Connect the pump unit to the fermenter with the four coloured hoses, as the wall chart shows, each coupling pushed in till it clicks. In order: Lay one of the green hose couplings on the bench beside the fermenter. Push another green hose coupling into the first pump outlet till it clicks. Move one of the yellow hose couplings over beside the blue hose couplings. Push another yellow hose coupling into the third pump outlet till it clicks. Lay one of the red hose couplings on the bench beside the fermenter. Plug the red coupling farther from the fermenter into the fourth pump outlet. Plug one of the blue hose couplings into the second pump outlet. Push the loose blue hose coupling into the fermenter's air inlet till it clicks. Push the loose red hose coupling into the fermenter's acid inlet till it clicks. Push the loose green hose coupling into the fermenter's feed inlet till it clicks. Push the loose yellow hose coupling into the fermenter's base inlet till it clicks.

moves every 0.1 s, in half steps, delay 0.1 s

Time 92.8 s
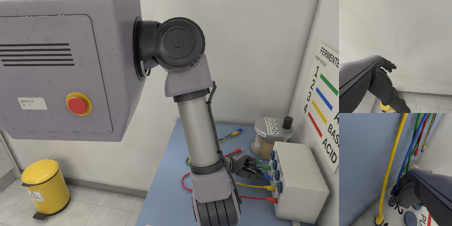C529 R581664408590531468523531592002t515541625i521557626m505560625r489540566l473538559e521604332 L401603508504600507530506405096t515512623i526395624m505394625r484394622l460398603e415600414

R508492499t502515494i499489497m500491497
R515494496t502518492i499489496m500490496r500500497
R523498489498502499500t503521491i499489495m500489495r500500497l500500498
R526500484t503523490i499488495m500488495r500500497l500500498
R531500481t504525488i499487494m500486494r500500497l500500498
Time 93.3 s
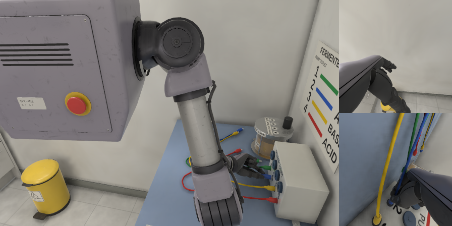C529 R582663409590530469522530593000t515543623i521554625m505559625r489540562l473538556e522603331 L400603508503600507530506405096t515512623i526395624m505394625r484394622l460398603e415600414

R536498477t504528486i499485494m500484493r500500497l500500498
R539498477t504527486i499486494l500501498
R538496478r500501497l500501498
R536496477m500481491l500501498
hold
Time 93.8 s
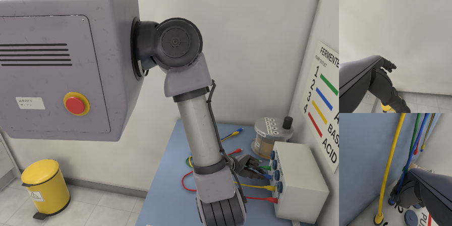C529 R583664408590531470521530593000t515545622i521551624m505563626r488540558l473539553e524602330 L399603508503600507530506405096t515512623i526395624m505394625r484394622l460398603e415600414

Rr500501499l500501499
hold
Rr500502499l500501499
hold
R535498479
R535500479
R535502476
R535504476
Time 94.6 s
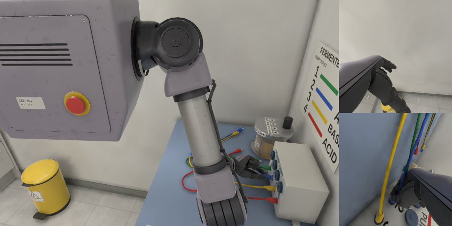C529 R583664407590531470521530593000t514546622i521552625m505564626r488543556l472540551e525602329 L399603508503600507530506405096t515512623i526395624m505394625r484394622l460398603e415600414

R533506475
R533506475
hold
hold
R527502480
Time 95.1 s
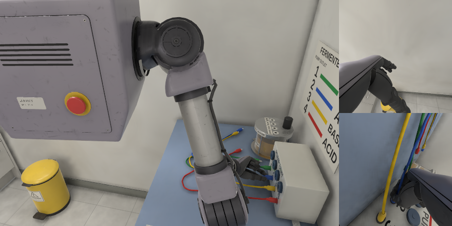C529 R584664406591530470521530593000t513546622i521551624m505565626r488543556l472540551e525602329 L400603508503600507530506405096t515512623i526395624m505394625r484394622l460398603e415600414

hold
R526502482
R515502489
R505500496
R500500500
R496500502
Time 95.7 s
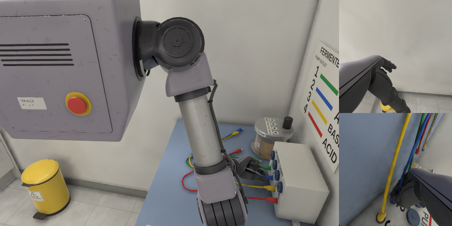C529 R584664406590530469521531593000t513546622i521551624m505565626r488543556l472540551e523602330 L401603508504600507530506405096t515512623i526395624m505394625r484394622l460398603e416600414

R493500502
R490500503
hold
hold
R489500502t506524488 L487512488497500500500
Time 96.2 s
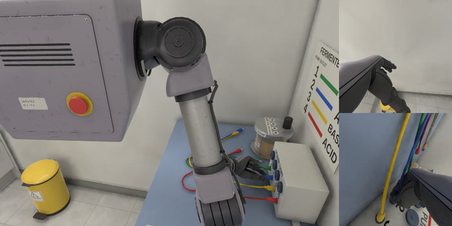C529 R584664407590529468522531592000t513545622i521551624m505564627r488543556l472540551e522603331 L401603508504600507530506405096t515512623i526395624m505394625r484394622l460398603e416600414

Rt505515493i500495497m500485493r500499502l500499502 L474528471493500500500
Rt503497499i501507500m500495496r500499505l500499504 L463544453487500501500
R485498504t502483501i501515501m500502498r500498509l501498508 L453554439484500501500
R481488509t502481502i502517502m500504499r500498508 L452554430484500501500
R482472511502500501500t500483502r500499505 L454552424482500501500
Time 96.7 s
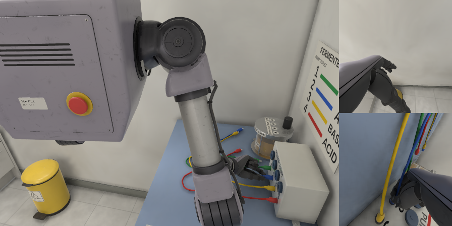C529 R582664407590530468522531592002t515541622i521556624m505562625r488541560l473539555e521603331 L394612498504600499530498405096t515512623i526395624m505394625r484394622l460398603e409605407

R476446520505498504500t500493501i500504501r500500502l500500502 L463550421482500501500
R464422526507498508500t500499500r500500501 L467546419483502503500
R455408521511498513500 L471544414483500503500
R451402516514498515500t500501500 L473540411483500503500
R452400512515496513500 L478538407482498504500
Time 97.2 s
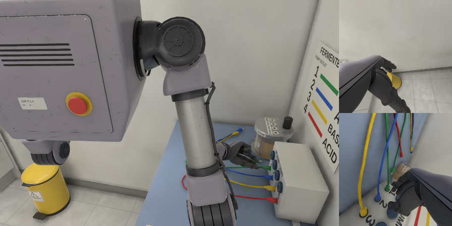C529 R574648412588537471519527594026t515526624i522567626m505567625r489540566l473538560e517603327 L384625476502599483530484406096t515512623i526395624m505394625r484394622l460398603e398611390

R453406510513496512500 L482534410482498504500
R456410510512498514500 L484530407482498504500
R462422507511498513500 L485526405482496504500
R474444506 L487522402483494503500
R485468504 L487518402485494504500
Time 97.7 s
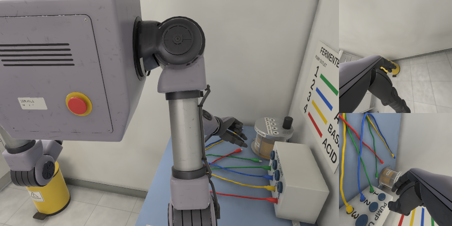C529 R561624415583552479513518598025t515527624i522567626m505567625r489540566l473538560e506602324 L379634450499595468532470410096t515512623i526395624m505394625r484394622l460398603e394613370

R493486502 L487514402484494505500
R499494502 L489510403484494505500
L490504421486494505500
R500500500502500501500 L492502443489496505500
L496500472
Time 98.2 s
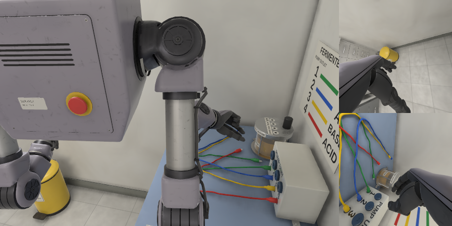C529 R559620416583552480513517598025t515527624i522567626m505567625r489540566l473538560e501603326 L376637424497590456539460417096t515512623i526395624m505394625r484394622l460398603e395609349

R500500500
L499500502498500499500
hold
hold
hold
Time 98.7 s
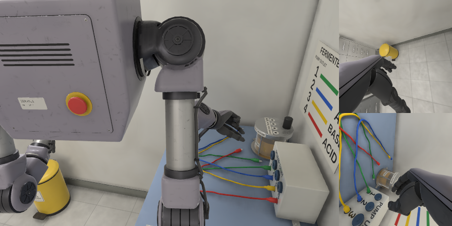C529 R559620416583553480513516598025t515527624i522567626m505567625r489540566l473538560e502603326 L375637420497588453540458418096t515512623i526395624m505394625r484394622l460398603e395608347

hold
hold
B501501497
B506506489
B513512476
B520519463
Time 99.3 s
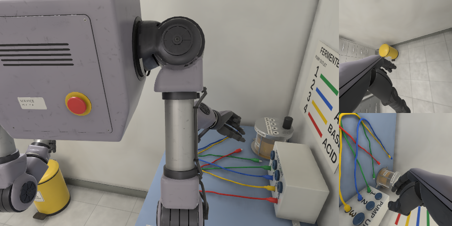C529 R559620415582552479514517598025t515527624i522567626m505567625r489540566l473538560e500603326 L375637422497588453538458418096t515512623i526395624m505394625r484394622l460398603e394608349

B525524453
B531529443
B535532436
B539535430
B542537425
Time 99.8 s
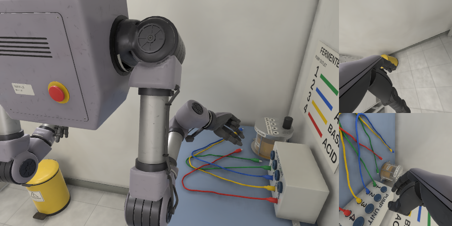C529 R556620409577553464532516593025t515527624i522567626m505567625r489540566l473538560e482603332 L376637450488588454523458412096t515512623i526395624m505394625r484394622l460398603e381608375

B543537423
B542537423
B540536426
B538534431
B533530440
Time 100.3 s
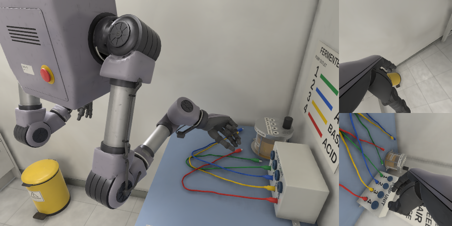C529 R549620402564553444557516580025t515527624i522567626m505567625r489540566l473538560e456603349 L389637492475588460497458410096t515512623i526395624m505394625r484394622l460398603e372608419

B528525449
B522520458
L500500497 B516515470
B509509483
hold
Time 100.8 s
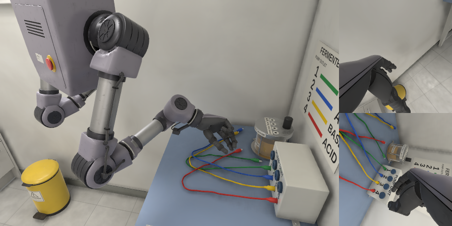C529 R544620399553553433571516569025t515527624i522567626m505567625r489540566l473538560e443603364 L403637517468588465480458412096t515512623i526395624m505394625r484394622l460398603e373608447

hold
hold
hold
hold
hold
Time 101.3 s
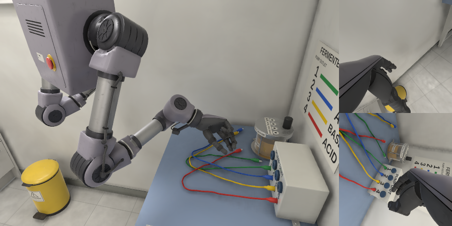C529 R544620399552553433572516568025t515527624i522567626m505567625r489540566l473538560e442603365 L403637518468588465480458412096t515512623i526395624m505394625r484394622l460398603e373608448

R505504514499496504500
R512510531499490509500
R523518556500480517500
R532524575500472524500
R536526586500466527500
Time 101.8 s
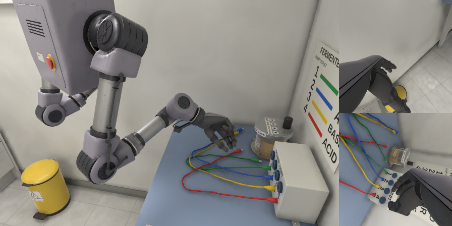C529 R546622406553556436565522573025t515527624i522567626m505567625r489540566l473538560e446606371 L403637518468588465480458412096t515512623i526395624m505394625r484394622l460398603e373608449

R538528594503462527500
R537528591505462524500
R537530591506464522500
R538530590509466521500
R538528590510466520500
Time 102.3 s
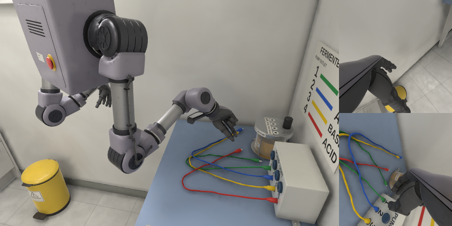C529 R557631431557570456530532590025t515527624i522567626m505567625r489540566l473538560e463612387 L403637518468588465480458412096t515512623i526395624m505394625r484394622l460398603e373608449

R540530591513466517500
R538530590515468513500
R537530591519470511500
R540530591520472510500
R538532590521474508500
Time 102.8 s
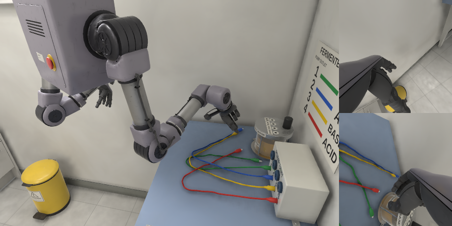C529 R567639457555581482497523597025t515527624i522567626m505567625r489540566l473538560e481612397 L403637518468588465480458412096t515512623i526395624m505394625r484394622l460398603e373608449

R538532590522476506500
R538532590522480504500
R540532588523482502500
R540536591526484502500
R539538585526488499500
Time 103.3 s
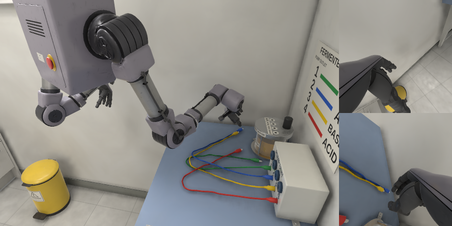C529 R577648483551585510475503597025t515527624i522567626m505567625r489540566l473538560e496607409 L403637518468588465480458412096t515512623i526395624m505394625r484394622l460398603e373608449

R534546572523492499500
R527552554520494500500
R518544526513498499500
R510534507506500499500
R503520500
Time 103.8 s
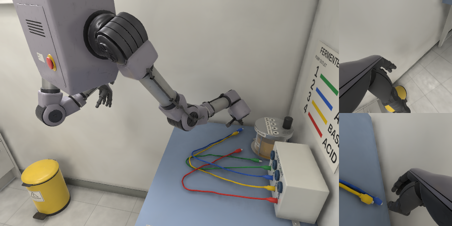C529 R586659501550581530468485594025t515527624i522567626m505567625r489540566l473538560e508599421 L403637518468588465480458412096t515512623i526395624m505394625r484394622l460398603e373608449

hold
hold
hold
hold
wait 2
R504512495504496491500
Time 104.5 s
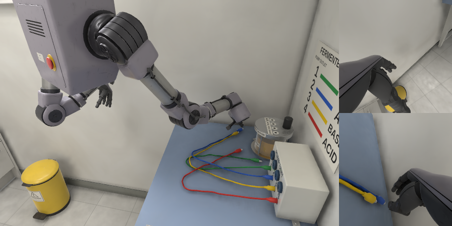C529 R586661501550581530468485594025t515527624i522567626m505567625r489540566l473538560e509598422 L403637518468588465480458412096t515512623i526395624m505394625r484394622l460398603e373608449

R504526491508490486500
R501536491508492486500
R501534498508498486500
R498532499505500489500
R498524499505500494500
